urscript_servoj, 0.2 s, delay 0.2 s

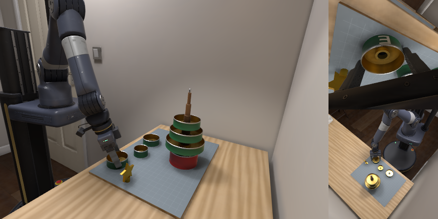R joints 31 55 93 41 27 -97, 495 -184 816, 29 17 -94, -50 86 0, 78. Torso joints 542. Camera 780 -694 1177, -21 94 -28, 97 24 6
servoj([0.5424, 0.9669, 1.6310, 0.7139, 0.4778, -1.6981])
rq_move(74)
set_torso([0.542])

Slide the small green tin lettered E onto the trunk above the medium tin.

servoj([0.5292, 0.8590, 1.6364, 0.6033, 0.5498, -1.5458])
rq_move(97)
